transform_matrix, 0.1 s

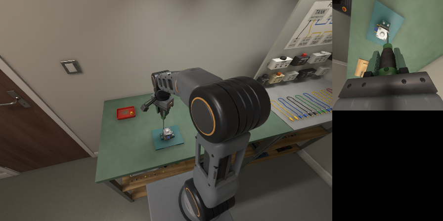R 445 48 235, 0 0 -100, 80 60 0, 31. Base. Head -15 47. Camera 17 146 714, 66 -18 -73, -26 -97 0
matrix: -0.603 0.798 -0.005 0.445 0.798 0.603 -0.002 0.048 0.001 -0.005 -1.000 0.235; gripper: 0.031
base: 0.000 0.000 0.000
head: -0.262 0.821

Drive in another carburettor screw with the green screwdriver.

matrix: -0.921 0.390 -0.003 0.444 0.390 0.921 -0.004 0.048 0.001 -0.005 -1.000 0.235; gripper: 0.024
